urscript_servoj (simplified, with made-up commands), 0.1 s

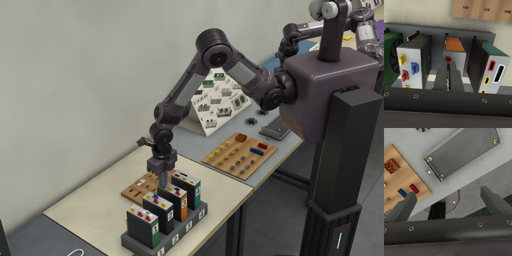R joints 111 36 -115 104 -74 14 156, 475 -158 238, 0 0 -100, 0 -100 0, 110. L joints 9 137 -77 117 -19 21 -59, 148 581 187, 0 0 -100, 47 -88 0, 3. Torso joints 847. Base. Camera -1051 1032 1221, 77 -36 -53, -42 -91 0
right: servoj([1.9452, 0.6277, -2.0095, 1.8097, -1.2943, 0.2418, 2.7199])
right: rq_move(0)
left: servoj([0.1508, 2.3909, -1.3358, 2.0469, -0.3256, 0.3676, -1.0217])
left: rq_move(248)
set_torso([0.847])
set_base([0.000, 0.000, 0.0000])

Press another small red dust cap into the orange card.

left: servoj([0.1465, 2.3656, -1.3386, 2.0380, -0.3217, 0.3505, -1.0211])
left: rq_move(255)
set_base([0.000, 0.000, -0.0003])
